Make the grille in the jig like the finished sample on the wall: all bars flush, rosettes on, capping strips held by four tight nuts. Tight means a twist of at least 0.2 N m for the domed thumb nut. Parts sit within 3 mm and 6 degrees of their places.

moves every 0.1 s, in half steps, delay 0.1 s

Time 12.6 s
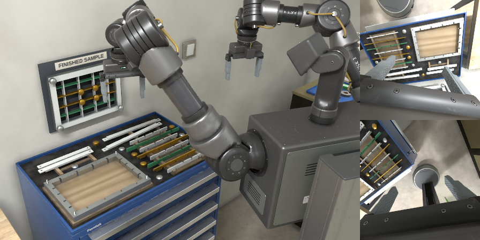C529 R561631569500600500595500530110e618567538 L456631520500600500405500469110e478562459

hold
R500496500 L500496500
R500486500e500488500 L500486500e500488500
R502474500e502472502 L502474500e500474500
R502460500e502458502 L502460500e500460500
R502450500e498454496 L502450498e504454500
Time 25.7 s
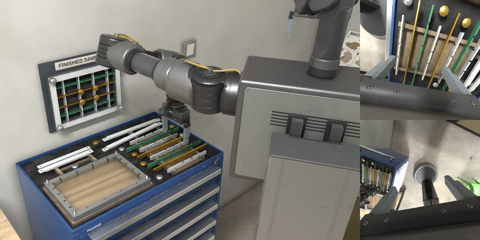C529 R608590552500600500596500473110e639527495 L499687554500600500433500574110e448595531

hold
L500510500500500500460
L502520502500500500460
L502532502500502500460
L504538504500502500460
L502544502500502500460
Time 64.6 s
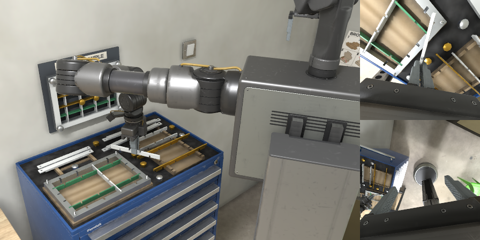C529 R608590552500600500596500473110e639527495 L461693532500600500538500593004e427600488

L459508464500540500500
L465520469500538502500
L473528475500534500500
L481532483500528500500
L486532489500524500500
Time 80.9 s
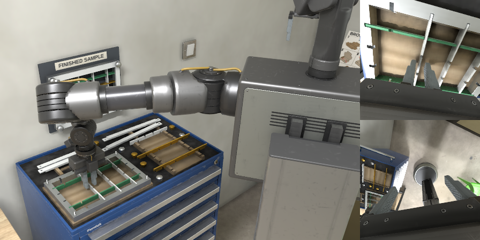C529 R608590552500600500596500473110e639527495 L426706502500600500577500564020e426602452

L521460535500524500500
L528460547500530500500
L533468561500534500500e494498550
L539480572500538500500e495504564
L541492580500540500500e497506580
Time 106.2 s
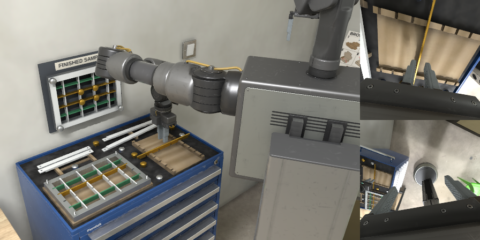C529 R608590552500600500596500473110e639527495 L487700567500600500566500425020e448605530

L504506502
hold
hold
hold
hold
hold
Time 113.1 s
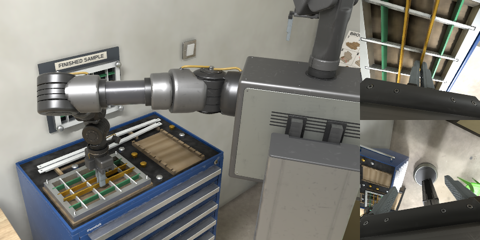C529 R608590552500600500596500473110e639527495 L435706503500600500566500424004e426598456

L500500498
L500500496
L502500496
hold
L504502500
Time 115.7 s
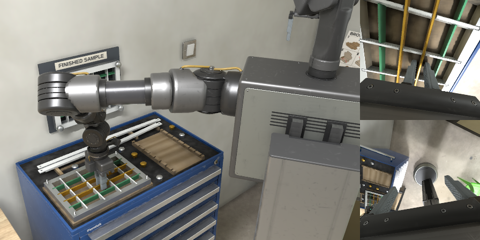C529 R608590552500600500596500473110e639527495 L435709503500600500566500425025e426599457

hold
hold
L502492500500498500500
L502482502500496498500
L508470506502492496500
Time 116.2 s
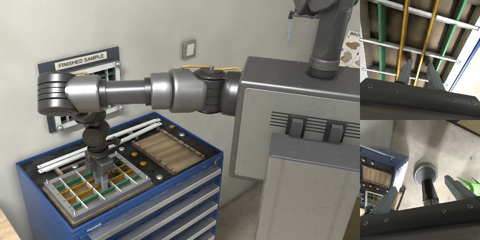C529 R608590552500600500596500473110e639527495 L435708502500600500566500425034e426598457

L515464513504486496500
L525460519506480494500
L533458527506476492500
L541468536508472492500e500506496
L548478546510468492500e500516508
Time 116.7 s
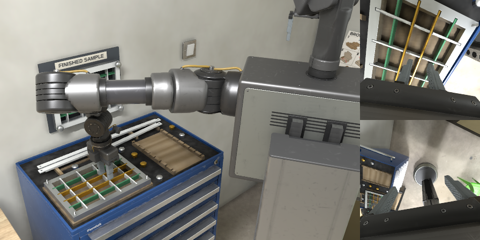C529 R608590552500600500596500473110e639527495 L440699506504600504575500434034e426596453

L552490550512466491500
L556494552512466491500
L556498550512466493500
L556498550512466495500
L556500552514466495500
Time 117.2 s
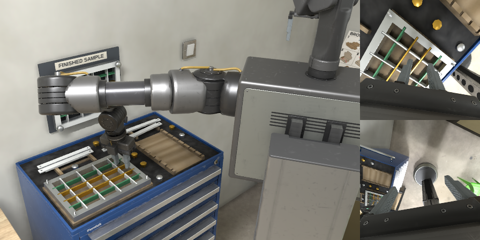C529 R608590552500600500596500473110e639527495 L454696519508598517592500461034e426599458

L554502552514466495500e496520538
L548508550514468497500
L544514550514470497500
L536520542512474499500
L529520535510480498500
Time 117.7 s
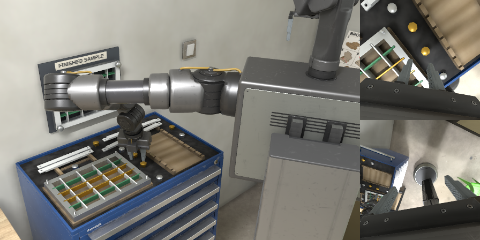C529 R608590552500600500596500473110e639527495 L466698532504595530599500487034e425603469

L519520525506486498500
L509516516504490500500
L506512508
L502506502502498500500
hold
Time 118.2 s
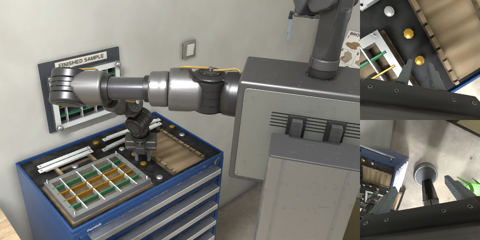C529 R608590552500600500596500473110e639527495 L469703537501594534600500497034e426604479

hold
hold
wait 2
L502504504e501494512
L502510506e501492520
L500516508e505490528
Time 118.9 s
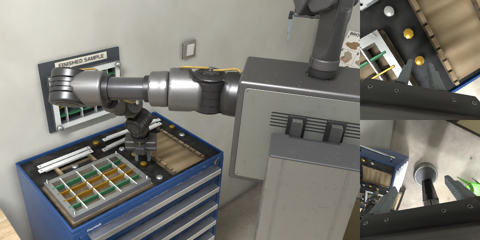C529 R608590552500600500596500473110e639527495 L469703537501594534600499497034e426603480

L500522510e507498528
L501522512e507500530
L502522510
L502518506
L500512504
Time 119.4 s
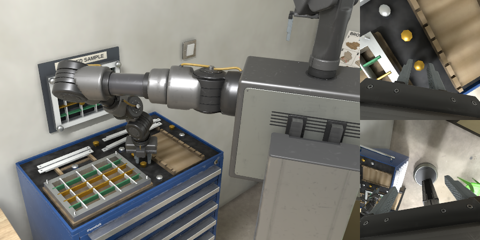C529 R608590552500600500596500473110e639527495 L469708540501594534600499497034e427603487

hold
hold
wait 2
L500500500500500500466
hold
hold
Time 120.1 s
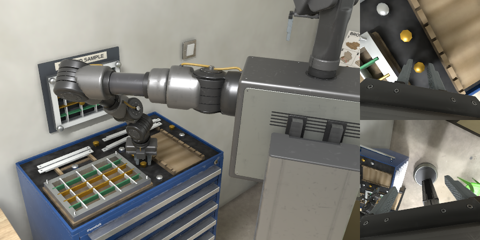C529 R608590552500600500596500473110e639527495 L469710540501594534600500497034e427603489

hold
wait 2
L502498498
L500488494
L498474490500502500500
L491462480500506500500
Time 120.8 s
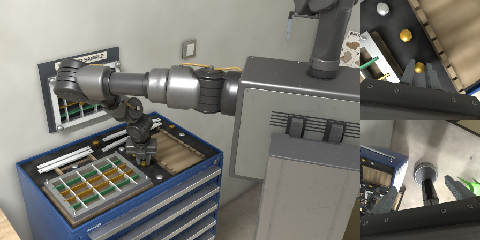C529 R608590552500600500596500473110e639527495 L469709540501594534600500497024e427603488

L483456467500510500500
L470454453500514500500
L460456444500516500500
L445466436500520500500
L437476431500522500500
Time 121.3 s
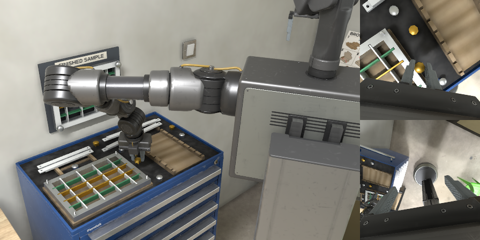C529 R608590552500600500596500473110e639527495 L465700533504594534599500490024e425599468

L427488429500522500500
L425496431500522500500
L423502429500522500500e519476417
Re500500500 L425504431500520500500e521482431
L431508435500518502500e518488445
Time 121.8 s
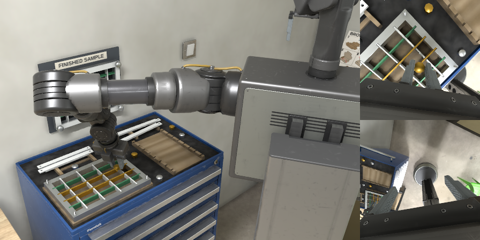C529 R608590552500600500596500473110e639527495 L446696514511594533595499470024e429592443

L436512441500516502500
L450514454500514500500
L461516464498512500500
L475518475
L485514485500504502500
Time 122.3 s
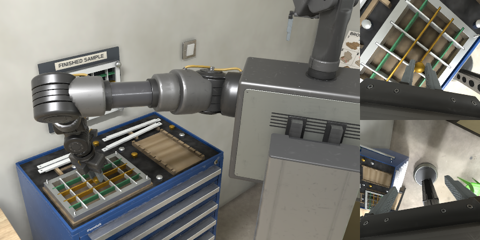C529 R608590552500600500596500473110e638527495 L432699500515594531590500457024e432590435

L494508494
hold
L500500498
hold
hold
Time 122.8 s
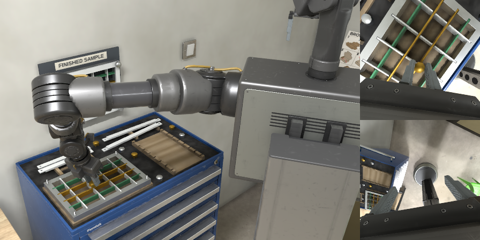C529 R608590552500600500596500473110e638527495 L430701499515594531590500456024e432590434

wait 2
L502500500
L502502500500500498500
L500504500
L500508500
L500512500
L500512500
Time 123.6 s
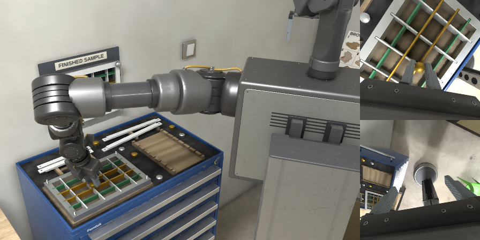C529 R608590552500600500596500473110e638527495 L430702498516594531590499456024e431591435

L500512500
L500512500
L500510500
L500500500
hold
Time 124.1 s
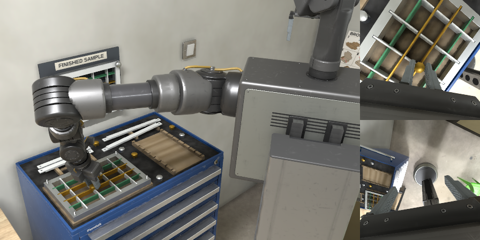C529 R608590552500600500596500473110e638527495 L430704498516594531590500456024e431593436

hold
hold
hold
hold
L500500500498500500510
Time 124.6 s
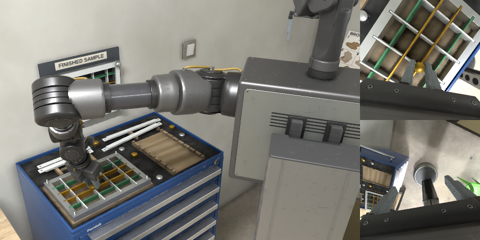C529 R608590552500600500596500473110e638527495 L430704498516594531590500456024e431593436

hold
hold
hold
L502496500
L502486498
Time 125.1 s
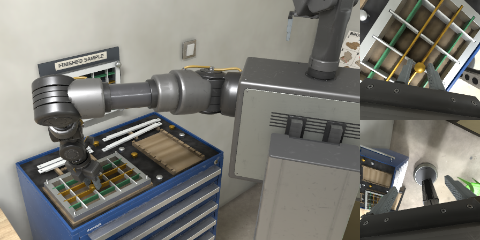C529 R608590552500600500596500473110e638527495 L430704499516594530590499456034e431592436

L500474498500500502500
L504464506496500502500
L513462523494500504500
L522462541492502504500
L532464557490502506500
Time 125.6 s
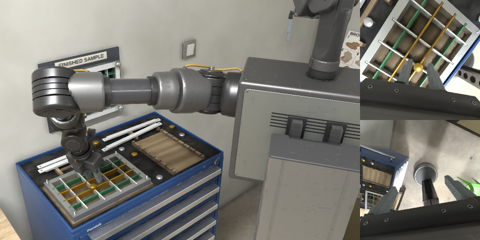C529 R608590552500600500596500473110e638527495 L431697501514595527590500456034e431588437

L539474574488500505500e481496573
L546486588488500507500e478512595
L548498594488500507500e479522611
L552500598488502507500e485528623
L552502598486502507500
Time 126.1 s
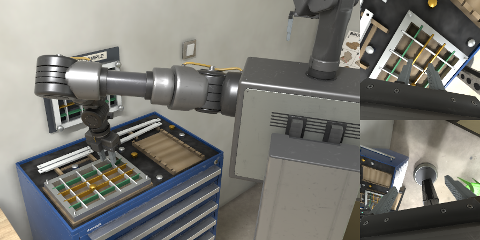C529 R608590552500600500596500473110e639527495 L440692518509598518589500455034e426587456

L552500598486502507500
L550504594488500507500
L550508592488500507500
L545520580488500505500
L537528568490500506500
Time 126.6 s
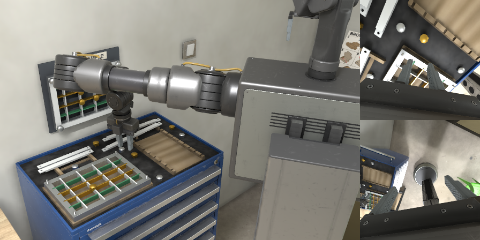C529 R608590552500600500596500473110e638527495 L452693542504600507589500454034e427596488

L526534549492500506500
L518532537494502506500
L511528520496502504500
L506524508
L502514500
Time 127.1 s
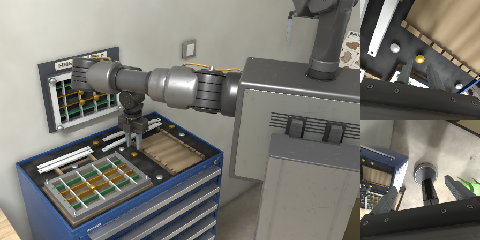C529 R608590552500600500596500473110e638527495 L459701555500600500589500454034e433605506

L500506498500500500500
hold
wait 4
L500504500
L500512500
L500520500
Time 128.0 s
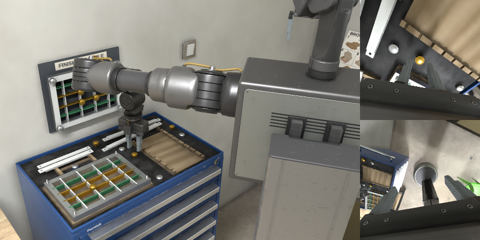C529 R608590552500600500596500473110e638527495 L459703554500600500589500454034e434606507

L500524500
L502524498
L500524498500498500500
L500518500
L500514500
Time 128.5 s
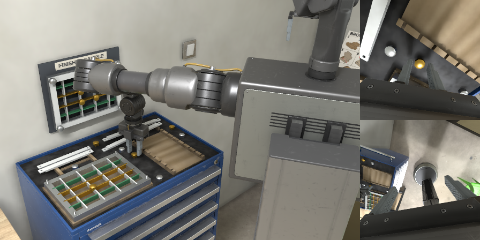C529 R608590552500600500596500473110e638527495 L459709554500600499589500454034e434608509

hold
hold
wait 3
L500500500500500500466
hold
hold
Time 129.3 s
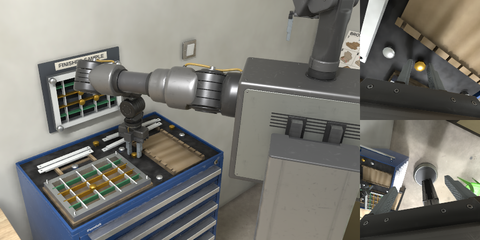C529 R608590552500600500596500473110e638527495 L459711555500600500589500455034e435609509

hold
hold
hold
L502492498
L500478498
L496464494
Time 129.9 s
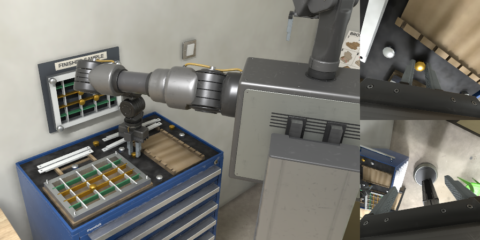C529 R608590552500600500596500473110e638528495 L459710554500600500589500454024e435608509

L489456482
L479454467
L470452453
L461458438
L451470424
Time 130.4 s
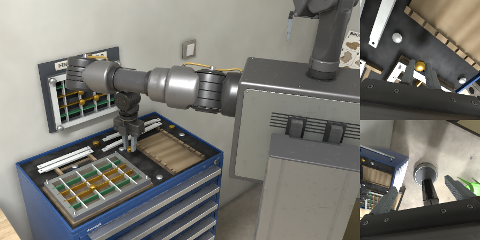C529 R608590552500600500596500473110e638528495 L454699548500600500589500454024e431603501

L445484416e476462413
L444494412e482466413
L446504414e487472419
L449512420500498500500
L459516432
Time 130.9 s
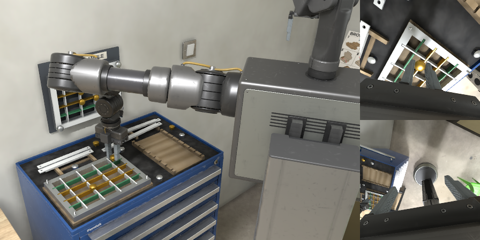C529 R608590552500600500596500473110e638527495 L442696529500600500589500455024e426594481

L466518447
L476518463
L483518475
L493512488
hold
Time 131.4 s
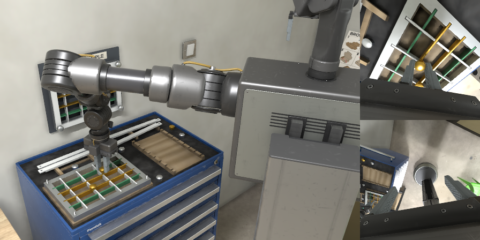C529 R608590552500600500596500473110e638527495 L434701516500600500589500455024e425590472

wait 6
L500500500
L498502500500498500500
L498504500
L500508500
L502510500
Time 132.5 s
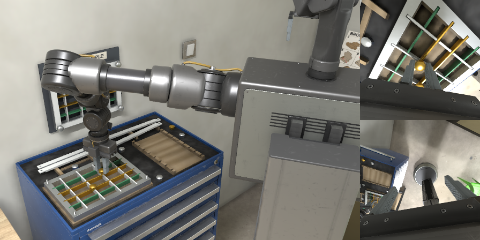C529 R608590552500600500596500473110e638527495 L434702516500600500590500456024e425590472

L500512500
L500512500
L500512498
L502510498
L500500500
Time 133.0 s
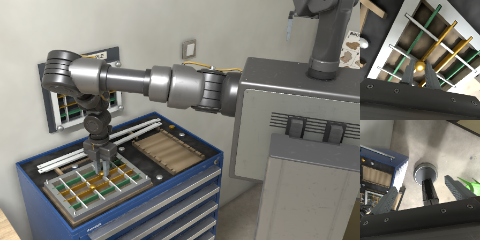C529 R608590552500600500596500473110e638527495 L434705516500600500590500456024e425591474

hold
hold
L500500500
hold
hold
L502500498500500500510
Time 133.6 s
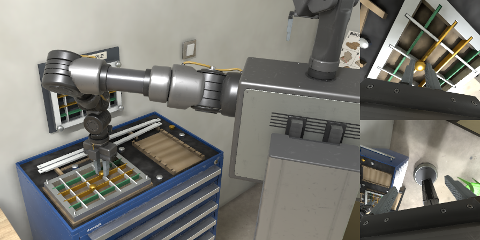C529 R608590552500600500596500473110e638527495 L434705516500600500590500456024e425591474

hold
hold
hold
L500498500
L502490502
L504476504500502500500
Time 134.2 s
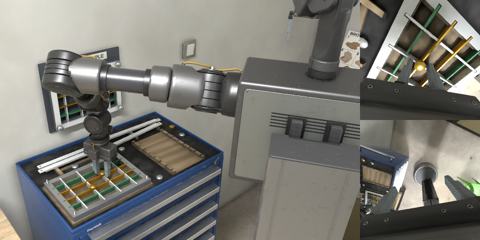C529 R608590552500600500596500473110e638527495 L434705516500600500590500456034e425591474

L509466514500506500500
L517460525500510500500
L528460543500514500500
L540460558500516500500
L549470574498520500500
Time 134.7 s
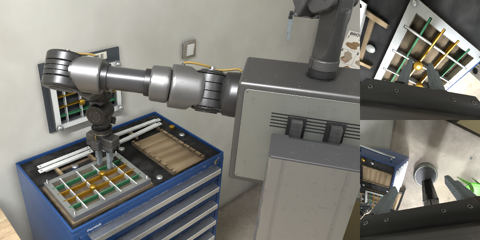C529 R608590552500600500596500473110e638527495 L437697521500600500587500451034e426590474

L557482584498522500500
L560492593500524500500
L562498595500524500500
L564500595500524500500
L564500593500524500500
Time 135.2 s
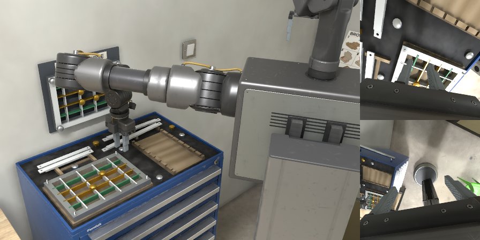C529 R608590552500600500596500473110e638527495 L450693541500600499576500435034e428597492

L564498595502524500500
L562500593500524500500
L562500593500524500500e550528592
L564500593500524500500e558518595
L564498595502524502500e564500595
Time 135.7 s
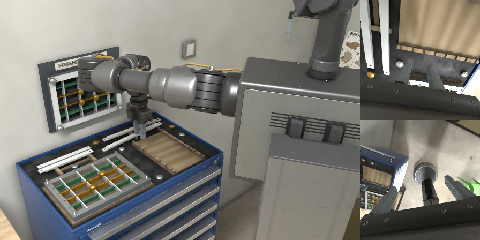C529 R608590552500600500596500473110e638527495 L466693565501600499561499421034e438607515

L564500591500524502500e570490591
L562500593502524500500e574478589
L562500591500522500500e582474586
L562502593502524500500e590468586
L562504591502524500500e597480580
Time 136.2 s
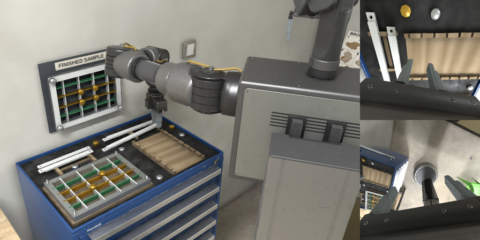C529 R608590552500600500596500473110e639527495 L481693588500600499544499410034e455604538

Re500500500 L555514584502522500500e595496566
L549526572500520500500
L536532554502516500500
L526532539502514500500
L513534523502510500500
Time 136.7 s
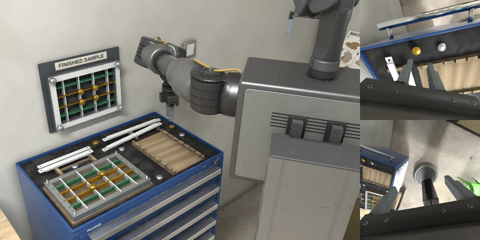C529 R608590552500600500596500473110e638527495 L494697607500600499527499404034e478604553

L508528510500506500500
L502518502
L500508500
hold
hold
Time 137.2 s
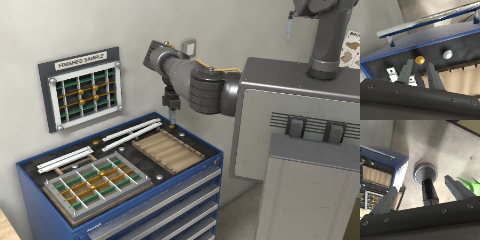C529 R608590552500600500596500473110e638527495 L496703611500600499523499403034e485608556

hold
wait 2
L502504500
L502512500
L500520498
L500524498
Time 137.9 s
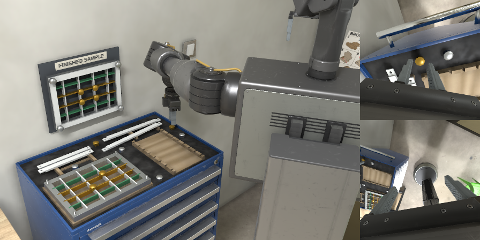C529 R608590552500600500596500473110e638527495 L496704611500600499523499403034e485609556

L500524500
L500524500
L500520500502500500500
L500514500
hold
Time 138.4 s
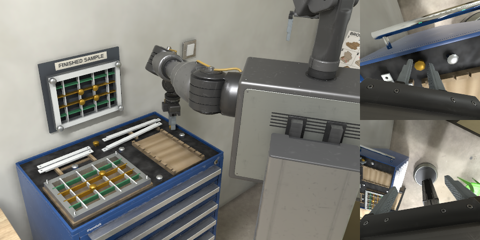C529 R608590552500600500596500473110e638527495 L496710611500600500523500403034e487613556

hold
hold
L502500498500500500466
hold
hold
hold
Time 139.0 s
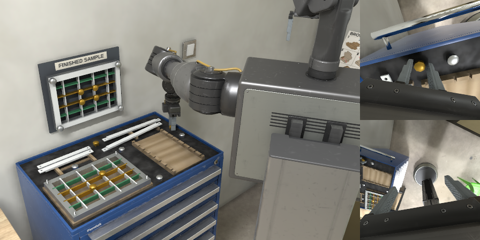C529 R608590552500600500596500473110e638527495 L496710610500600500523500403026e486613556

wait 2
L500496500
L498486500500498500500
L498472496500494500500
L493460488500488500500
L489454476500482500500
